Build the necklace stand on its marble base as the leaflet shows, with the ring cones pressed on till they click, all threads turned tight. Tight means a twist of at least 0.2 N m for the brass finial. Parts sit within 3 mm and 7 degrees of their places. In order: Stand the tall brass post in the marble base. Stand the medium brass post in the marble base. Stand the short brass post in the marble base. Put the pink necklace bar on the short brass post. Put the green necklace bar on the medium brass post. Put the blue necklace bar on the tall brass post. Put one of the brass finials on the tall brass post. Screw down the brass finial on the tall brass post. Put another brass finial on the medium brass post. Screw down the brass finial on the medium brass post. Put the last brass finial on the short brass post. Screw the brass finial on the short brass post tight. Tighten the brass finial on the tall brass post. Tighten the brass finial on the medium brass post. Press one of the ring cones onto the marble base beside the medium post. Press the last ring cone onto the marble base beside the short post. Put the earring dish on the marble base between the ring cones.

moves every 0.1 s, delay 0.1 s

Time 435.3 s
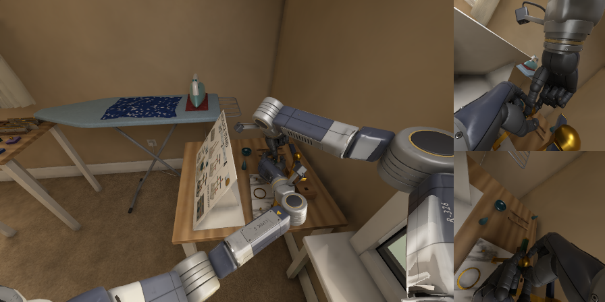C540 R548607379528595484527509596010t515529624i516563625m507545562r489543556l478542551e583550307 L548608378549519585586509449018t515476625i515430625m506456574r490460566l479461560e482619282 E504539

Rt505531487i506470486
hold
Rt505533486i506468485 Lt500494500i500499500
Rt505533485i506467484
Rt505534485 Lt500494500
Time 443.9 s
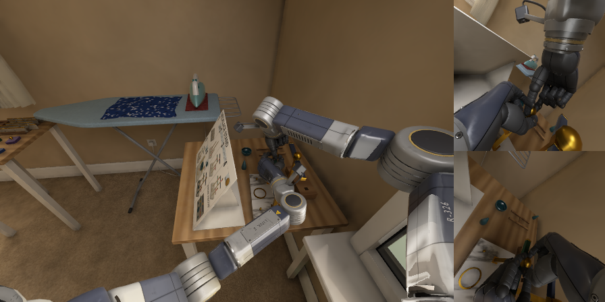C540 R547607379527595483528509596009t515529624i515563625m506545563r490542556l478542551e583549307 L548608378550519585585508448007t516468624i515437625m507456571r490459563l479460557e482620281 E504539

R499499501500516500500 L496498499500512500500i507534483m500500497l500500498
R500499500501516500500 L496498499501513500500m500500497r500499497l500500498
R501499500501516500500t507536484r500501500 L497498499501512500500
R501499500500517499500 L497498499500512500500m500500497r500499497l500499498
R501498499500517499500 L497497499500513500500
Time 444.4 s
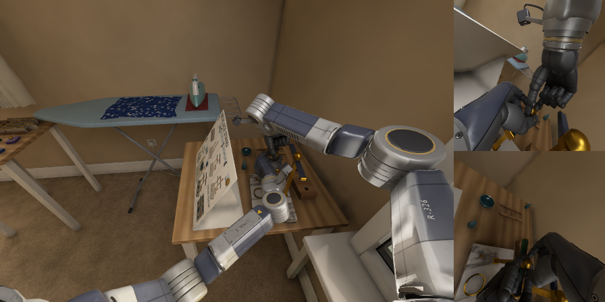C540 R547607379521595476554509584010t511529624i515562624m506545563r490543556l478542551e576551309 L548609378566519573573508432007t517469624i515438625m507456567r490459559l479460554e474625279 E504539

R501498499500517500500 L497497499501513500500t501465483m500500497r500499498l500499498
R502498499500516500500t512536483i506469485e480502506 L497498499501513500500
R501498498500516500500 L496498499501513499500
R501498498500517500500 L496498499500513499500
R501499498499516500500t514538483i505471486 L496497499500512500500
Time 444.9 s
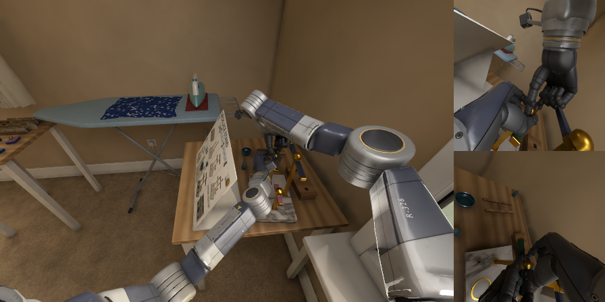C540 R548607379514595472574509567010t509528624i517561624m506545563r490543556l478542551e567552311 L548609378579519558557508418007t517469624i515438625m507456563r490458557l478459551e467628278 E504539

R500499498499510499500 L497497499501508500500
L497497498
Rt514538482i506472487
hold
R499498500500498500500 L498498497500500500500
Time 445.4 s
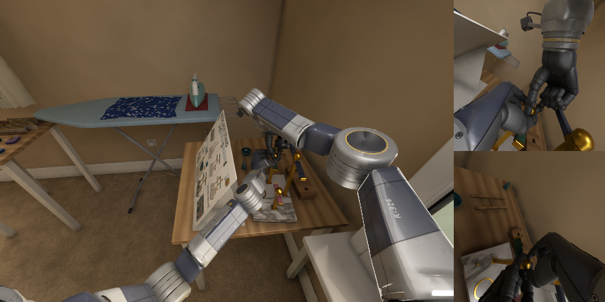C540 R548607379510594469583509555009t510528624i516560624m507545563r490543556l478542551e562554313 L548609378585519549548508413007t517469624i515438625m507456563r490458557l478459551e464628279 E504539

R498498500501489500500 L499498497500494500500t500466484m500499499r500499499l500499500
R498498501501480500500 L500498496500488500500
R499498500500475500500e523493495 L501498495501485500500
R499498500500475501500t512537483 L501498495501486500500
R499499501501483501500 L501497496501491499500
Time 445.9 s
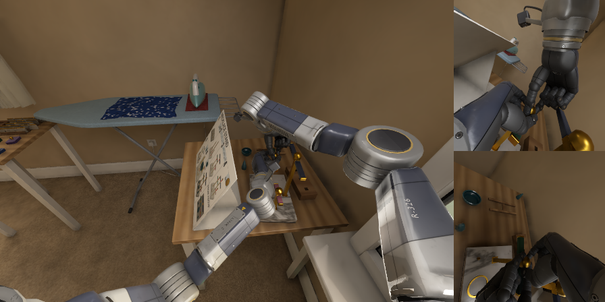C540 R548607379519594473564509576009t516529624i515561625m507545563r490543556l478542551e570552311 L548609379575519564563509423005t517467623i515437625m507455562r490457556l478458551e469627278 E504539

R499499502501492500500t505528490i504478491 Lt499476490i505527488
Rt500510498i501492498 Lt500492498i502510497
Rt498499500i500501500 Lt500502500i500499500
Rt498499500i500502500 L499497497t500503500i500499500
Rt499498499i500503500 Lt500503500i500498500
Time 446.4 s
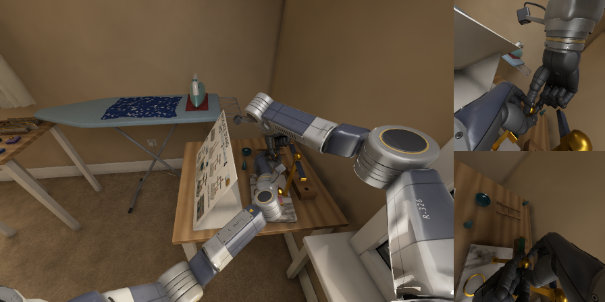C540 R548607379521594475556510583013t517526624i515563625m507545563r490543556l478542551e574551310 L548609379571518568568508427008t517468623i515434626m507455562r490457556l478458551e472626278 E504539

Rt500498499i500504500 Lt500504500i500498500
Rt500497499i500505500m500501503r500498503l501498502 Lt499508501i500495500m500501505r500502503l501502502
Rt499497500i500505500m500500506r500497504l501497503 Li500495499m500502507r500502506l500501503
Rt499499501m500500506r500498506l500498505 Lt499504501i500498500m499501508r500502506l501502506
Rt499500501m500500506 Lm499500506r500500502
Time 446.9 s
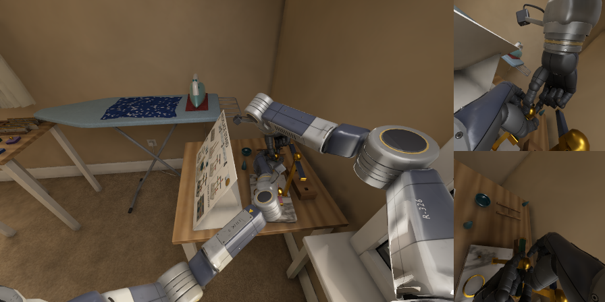C540 R548607379521595475555509583020t515522624i515569625m507545567r490540559l479539554e574551310 L548608378571518568567509427019t515476624i515428625m507457568r490459560l478460554e472626278 E504539

R499498499t500501501m500499504l501500503 L499499499m499500506r500500502l500500503
R498494500m500499504r500500502l501500502 L496498496r500500502l500500502
R497490501r500500502 L492497492m500499504
R496485502r500500502l500500502 L488497489m500499501r500500502
R495482503r500500502 L486496487m500500499r500500502l500500501
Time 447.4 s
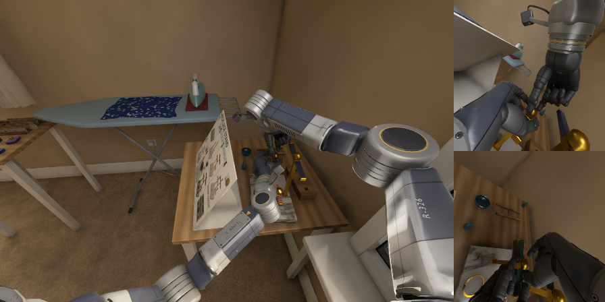C540 R548605380521595475555509583019t515523625i515570625m507544573r490540564l479539558e573550310 L547608377571518568567509427019t515477625i515428626m506457575r490459564l478461559e471627277 E504539

R495482503 L486496487m500500499
R496484503 L488496488
R498489501 L492497492
R499495500 L496498496
hold
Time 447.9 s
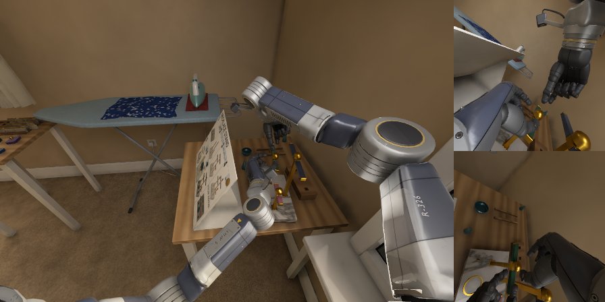C540 R546597382521595475555509583019t515523625i515570625m507544574r490540566l478539559e570547311 L540606371571518568567509427019t515477625i515429626m506457574r490459566l478461559e466631272 E504539

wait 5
L500500499
hold
hold
hold
L496493491500500501500
L494485481499501502500
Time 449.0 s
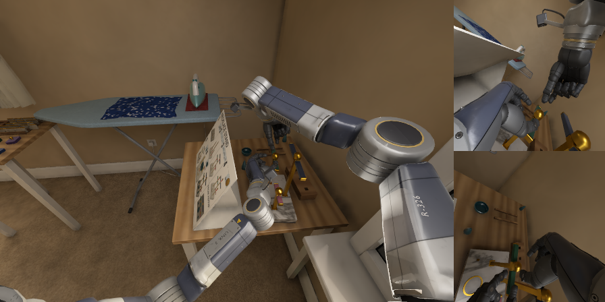C540 R546597382521595475555509583019t515523625i515570625m507544574r490540566l478539559e570547311 L540606371571518568567509427019t515477625i515429626m506457575r490459566l478461559e466631272 E504539

L502473474499502503500
L511463471499504504500
L512457471499506504500
R500499499 L508458473500507503500e508494512
L500468481502508502500
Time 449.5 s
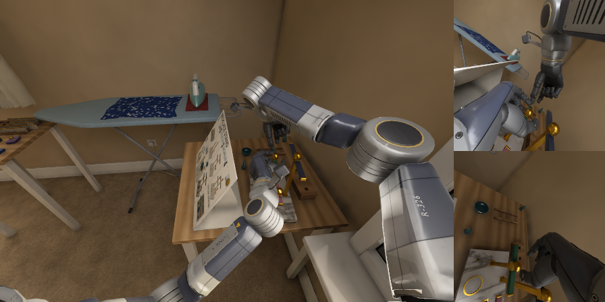C540 R546597382521595475555509583019t515523625i515570625m507544574r490540566l478539559e569547311 L543591358574524563563511423019t515477625i515429626m506457575r490459566l478461559e468630272 E504539

L493480491503508501500
L493490497503505500500
L497496499
hold
hold
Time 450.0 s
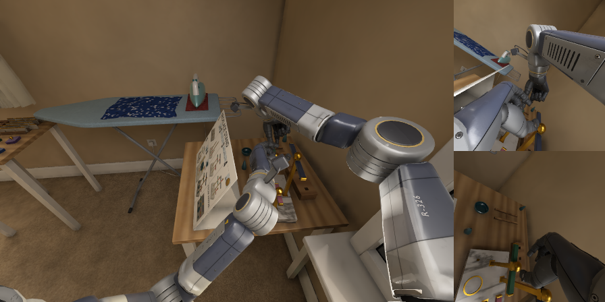C540 R546596382522595475555509583019t515523625i515570625m507544574r490540566l478539559e570547311 L542581353579523556554515417019t515477625i515429626m506457575r490459566l478461559e468630274 E504539

R500498499e498496500 L500498499
R499493499e498491500 L499493499e500493500
R499486499e499486500 L499486499e500487500
R500480498e499482500 L499480499e500481501
R500475498e499479500 L500475499e501478503
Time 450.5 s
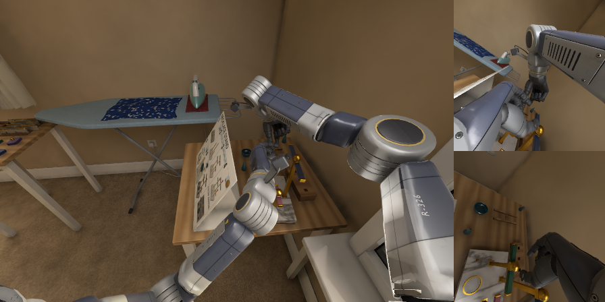C540 R546596382521595475555509583019t515523625i515570625m507544574r490540566l478539559e569546310 L542581353579523556554515417019t515477625i515429626m506457575r490459566l478461559e467630274 E504539

R500473499e498478500 L500474499e502477503
R499475499e498479500 L499475499e501478502
R499478499e498480501 L499477499e500479501
R499479499e499481501 L499479499e500479500
R500480499e499481501 L500480499e499479500
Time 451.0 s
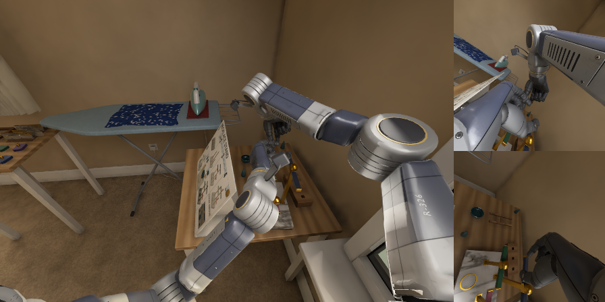C540 R546595382521595475555509583019t515523625i515570625m507544574r490540566l478539559e569545310 L542580353580523556554515417019t515477625i515429626m506457575r490459566l478461559e468629275 E504539

R500479498e499480500 L500479499e499479500
R499478498e499479500 L499478499e500479500
R499478499e498480500 L499478498e500479500
R499479499e498481501 L499479498e499479500
R500479499e499480501 L499479499e499479500
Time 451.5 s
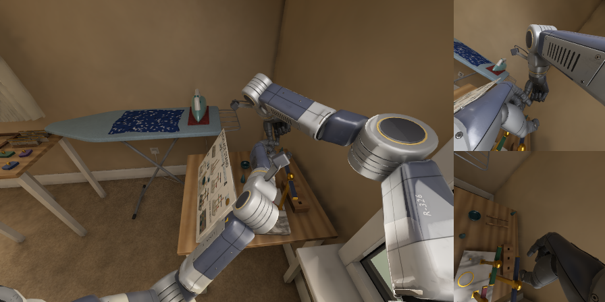C540 R546595382521595475555509583019t515523625i515570625m507544574r490540566l478539559e569545310 L542580353580523556554515417019t515477625i515429626m506457575r490459566l478461559e468629275 E504539

R500482499e499481501 L500482499e498480498
R500487499e500486501 L500488499e497485497
hold
hold
hold
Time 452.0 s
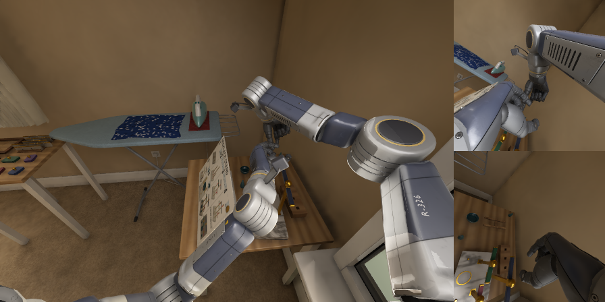C540 R546597382521595476555509583019t515523625i515570625m507544574r490540566l478539559e569546310 L542582353579523556554515417019t515477625i515429626m506457575r490459566l478461559e467630274 E504539

hold
R499498498
B500500501
B502498506
B505496515
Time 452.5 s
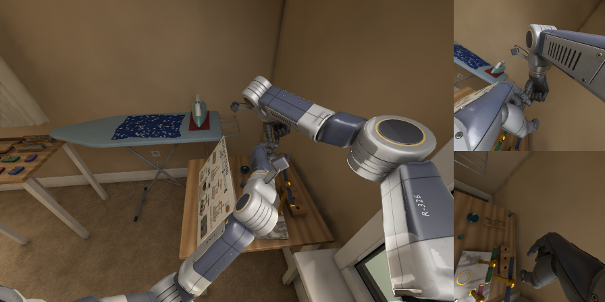C540 R546596382521595475555509583019t515523625i515570625m507544574r490540566l478539559e570546310 L542582353579523556554515417019t515477625i515429626m506457575r490459566l478461559e467630274 E504539

B509493527
B513490537
B517487547
B520485556
B522483563
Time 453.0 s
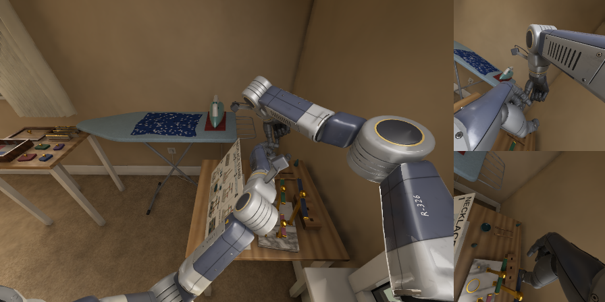C540 R546596382521595475555509583019t515523625i515570625m507544574r490540566l478539559e570546308 L542582353579523556554515417019t515477625i515429626m506457575r490459566l478461559e468630274 E504539

B524482569
B526481574
B528480577
B528480579
B528480578
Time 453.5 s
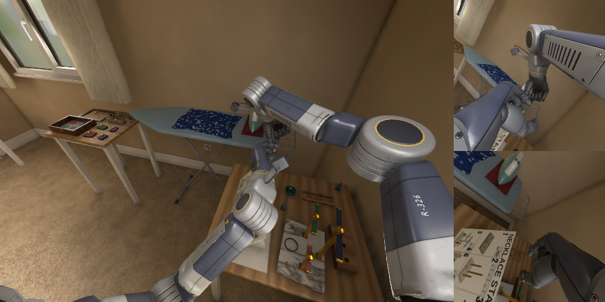C540 R546596382521595475555509583019t515523625i515570625m507544574r490540566l478539559e570546307 L542582353579523556554515417019t515477625i515429626m506457575r490459566l478461559e467630274 E504539

B527481576
B526481573
B524483568
B522484562
B519486554
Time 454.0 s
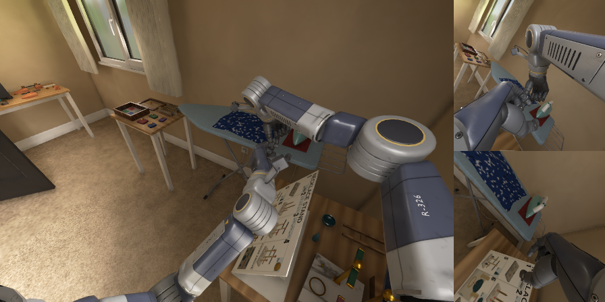C540 R546597382521594475555509583019t515523625i515570625m507544574r490540566l478539559e570546307 L542582352579523556554515417019t515477625i515429626m506457575r490459566l478461559e467630273 E504539

B515488545
B512491535
B508493525
B504496514
hold
